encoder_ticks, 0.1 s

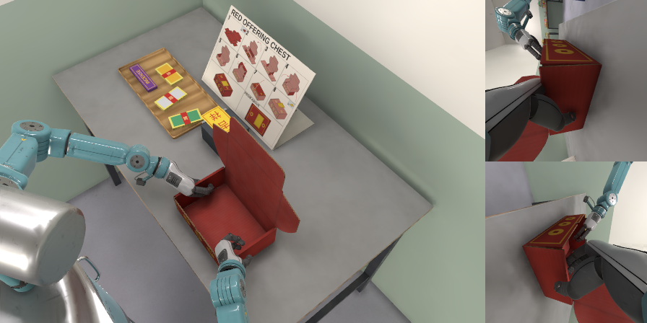R joints 39 33 -58 116 28 -50 -35, 484 -46 77, 67 -2 -74, 3 100 1, 26, tips 15 27 124, 21 68 125, 4 69 125. L joints 45 58 -67 99 99 -12 -98, 534 210 43, 74 -9 -67, 1 99 -12, 5, tips 19 -41 123, 21 -60 125, 4 -62 125. Torso joints 294. Base. Camera 207 -404 1173, 35 45 -83, 78 -62 -1
2495,2426,1393,3365,2362,1474,1651,26,15,27,124,21,68,125,4,69,125,2562,2706,1284,3173,3170,1912,938,5,19,-41,123,21,-60,125,4,-62,125,294,0,0,2048

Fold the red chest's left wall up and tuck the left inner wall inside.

2534,2384,1404,3404,2401,1372,1696,22,15,29,124,21,65,125,4,65,125,2533,2693,1304,3164,3193,1926,881,0,19,-59,115,20,-47,120,4,-56,123,293,0,0,2048
